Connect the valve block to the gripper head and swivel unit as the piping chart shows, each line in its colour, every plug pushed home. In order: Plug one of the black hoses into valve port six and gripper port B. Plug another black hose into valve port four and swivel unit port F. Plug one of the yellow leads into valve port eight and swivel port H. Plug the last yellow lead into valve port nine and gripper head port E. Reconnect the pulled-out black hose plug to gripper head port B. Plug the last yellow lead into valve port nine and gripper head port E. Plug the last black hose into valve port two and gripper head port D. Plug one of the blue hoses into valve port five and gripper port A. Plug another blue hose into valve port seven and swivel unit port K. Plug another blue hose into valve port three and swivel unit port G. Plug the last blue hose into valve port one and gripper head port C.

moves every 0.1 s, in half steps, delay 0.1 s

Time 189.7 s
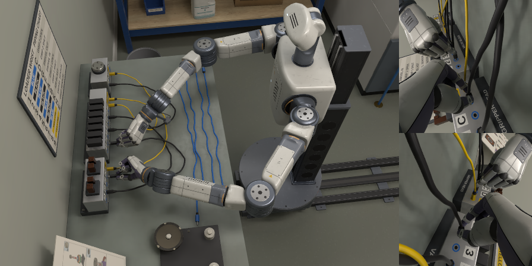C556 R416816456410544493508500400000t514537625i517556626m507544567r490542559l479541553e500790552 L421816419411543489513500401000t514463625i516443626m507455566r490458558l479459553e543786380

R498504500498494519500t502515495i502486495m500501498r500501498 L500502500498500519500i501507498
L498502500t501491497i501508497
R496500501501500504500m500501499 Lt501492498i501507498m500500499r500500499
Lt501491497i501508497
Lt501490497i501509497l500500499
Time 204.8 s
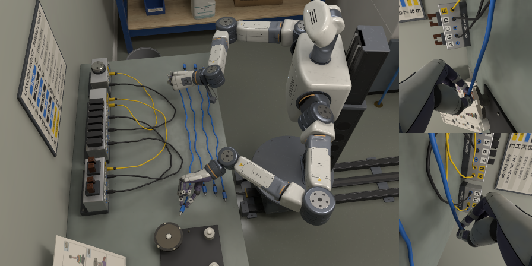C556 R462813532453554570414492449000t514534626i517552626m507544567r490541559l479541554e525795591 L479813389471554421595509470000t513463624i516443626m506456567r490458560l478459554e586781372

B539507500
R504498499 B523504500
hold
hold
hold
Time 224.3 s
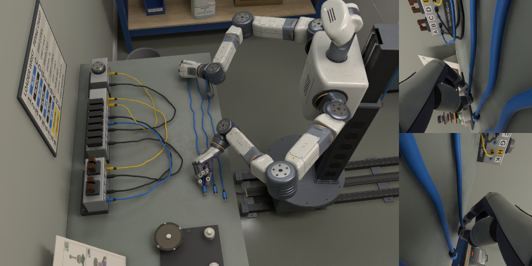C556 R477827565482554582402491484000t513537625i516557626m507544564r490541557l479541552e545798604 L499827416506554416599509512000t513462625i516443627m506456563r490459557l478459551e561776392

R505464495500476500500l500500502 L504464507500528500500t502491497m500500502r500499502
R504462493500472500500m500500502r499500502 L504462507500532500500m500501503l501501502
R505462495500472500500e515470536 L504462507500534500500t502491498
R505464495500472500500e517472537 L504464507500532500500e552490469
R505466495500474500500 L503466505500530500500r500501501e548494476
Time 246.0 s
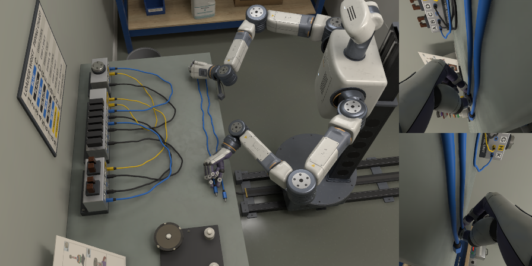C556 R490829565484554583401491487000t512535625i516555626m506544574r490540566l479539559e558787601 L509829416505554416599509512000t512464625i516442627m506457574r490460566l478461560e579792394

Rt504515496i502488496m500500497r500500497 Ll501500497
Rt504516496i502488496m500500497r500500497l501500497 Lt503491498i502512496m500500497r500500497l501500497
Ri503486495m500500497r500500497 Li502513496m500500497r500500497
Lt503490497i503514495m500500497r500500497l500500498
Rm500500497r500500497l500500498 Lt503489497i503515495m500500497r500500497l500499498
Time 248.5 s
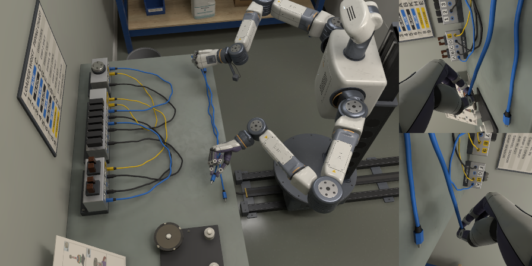C556 R490812562453554570414491449000t514535625i516554626m506544567r490542559l478540554e566776617 L508812419471554421595509471000t515464625i516444626m507456567r490459559l479459554e595785383

B528505500
B542507500
B553509501
B559511501
B562511501
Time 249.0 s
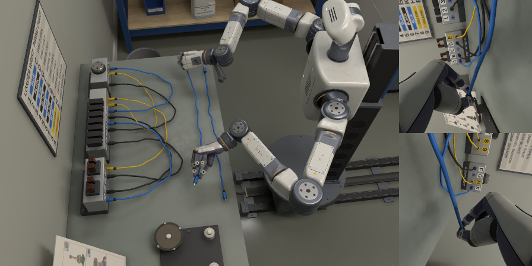C556 R471812560453554569415491449000t514535625i516554626m506544567r490542559l478540554e550776615 L490812417471554421595509471000t515464625i516444626m507456567r490459559l479459554e580785381

B560510500
B556510500
B546508500
B533505500
R506496501500500500500 B515503500
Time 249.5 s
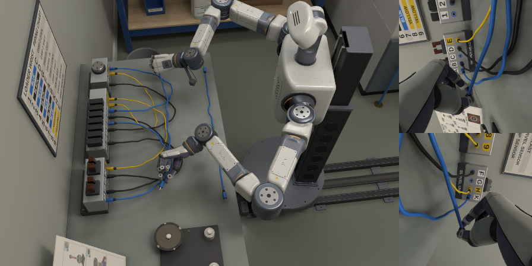C556 R442813556453554570414491449000t514535625i516554626m506544567r490542559l478540554e520776611 L461813413471554421595508471000t515464625i516444626m507456567r490459559l479459554e550785378

hold
hold
hold
hold
hold
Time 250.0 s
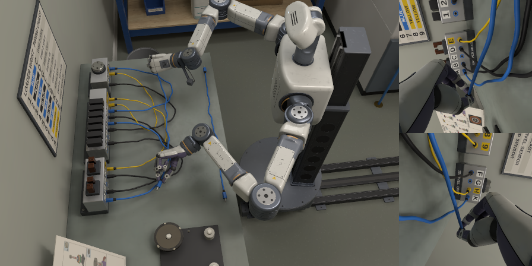C556 R441812556453554569414491449000t514535625i516554626m506544567r490542559l478540554e516776611 L460812413471554421595509471000t515464625i516444626m507456567r490459559l479459554e546785377

hold
hold
hold
Rt501509497
hold
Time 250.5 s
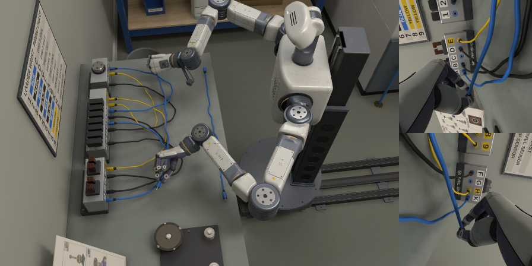C556 R441812556453554570414491449000t514535625i516554626m506544567r490542559l478540554e516776611 L459812413471554421595509471000t515464625i516444626m507456567r490459559l479459554e546785377

hold
R497498503500496500500 L495498503500504498500
R489496505500488498500 L487496507500512498500
R478492509501478498500 L477490514499520496500
R470488511501470496500 L468488520499528494500
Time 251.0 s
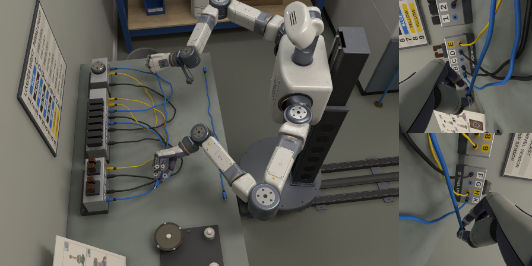C556 R439812556450555567417492444000t514535625i516554626m506544567r490542559l478540554e517776612 L457812414467554423594507466000t515464625i516444626m507456567r490459559l479459554e546785377

R464486513501466496500 L459486528498534492500t499493498
R461486509501462496500t501511497i502488496l500501500 L456488533498538490500i501508498
R464488502501462496500t501512497i502487496m500501499r500501499l500501499 L456486539498538492500t500491497i502509497m500500499r500500499
R465486498499462496500t501514496i502486495m500501498r500501498l500501498 L457486543498538492500t501490497i502511496r500499499l500500499
R466486494499460496500t502515496i503485495m500501497r500501498e513480513 L458486549498540492500t501489497i502512496m500499498r500499498
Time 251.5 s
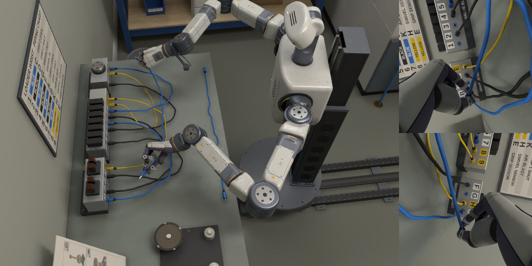C556 R429809557434556550438496422000t514535625i516554626m506544566r490542559l478541553e522775620 L446808423449556434579500439000t514464624i516444626m507456566r490458559l479459553e545783378

R467488491501460496500t503517495r500501498l500501498 L457488553498540492500t502488497i502512496m500499498r500499498l500499498
R470492487501460494500 L458490557498538492500t502487496i502513495m500499498r500499498
R471496482501462494500 L459496561498538492500i502514495m500500498
R472496478501462496500m500500499 L460498567496540493500
R474498475501462496500t502515495i500487495e487486480 L463500568496538493500r500500499e461486528
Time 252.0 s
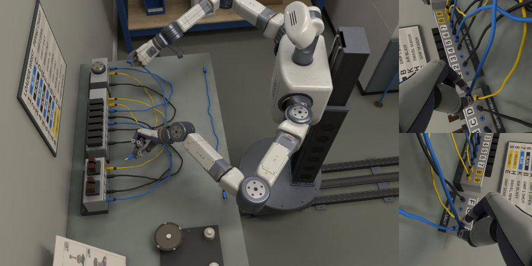C556 R421806553423559525468499405000t514535625i518554626m506545563r490543556l478542551e524769620 L435806438434559453554493416000t514463625i516444626m507455564r490457557l478458551e537781382

R475496473499462496500t502513496i500488496e481514480 L464498572497538495500
R478498468499462496500t502515496i501487496 L467498576497538495500
R480504468501462496500t503515496i502489496 L467502576497538495500t502488496i502513495
R482506467501464496500t503516496i502488496 L467506569497534495500t502489497i502512496
R481514474500472498500t503516495i502485495 L469514553497526495500t502488496
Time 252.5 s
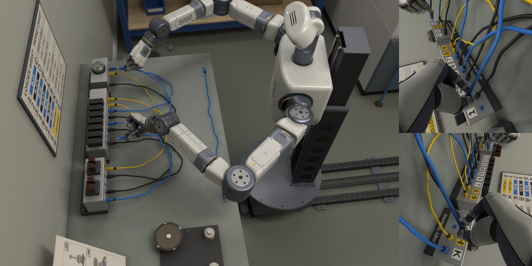C556 R415806545422562500500500400000t513535625i516554626m506545563r490543556l478542551e519773615 L425806458425561475522488403000t514463625i516444626m507455563r490457556l478458551e526779391

R479522480500482498500t503514495i502486495 L473522533497516497500t502489497
R481524488t503511497i502489497 L479524515498508499500t502490497i501511496
R486518495t503510497i502491497m500500502r500499501l501499501 L484520504498504500500t502493498i501508497m500500501
R494510499500500502500m500499503r500499502l501499502 Lm500500502r500500502l500501501
Li501508498r500501502l500501502
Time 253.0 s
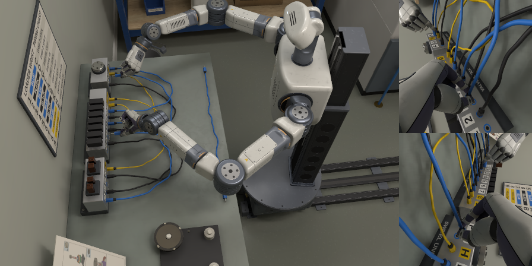C556 R410811541423563491511500401000t514535625i517555626m506545564r490543557l478541552e514782608 L419811464424562481512485402000t514464625i516444626m507455564r490457556l478458551e519780397

Ri501490497m500499502 L500500500m500501502r500501502
hold
hold
R497506497 L498506500
R495514495500502500500 L497514503500500498500
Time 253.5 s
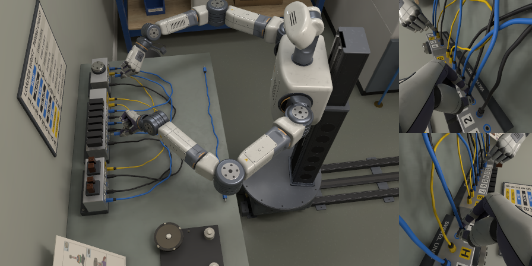C556 R410811541423563491511500401000t514535625i517554626m506544566r490542558l478541553e514782607 L419811464424562481512485402000t515464625i516444627m507456566r490458559l478459553e519781397

R492520492500504500500 L493522504500502498500
R490522492500506500500 L489522505500502498500
R490516494 L488514503
R489508498 L490506500
R492502502 L493502497
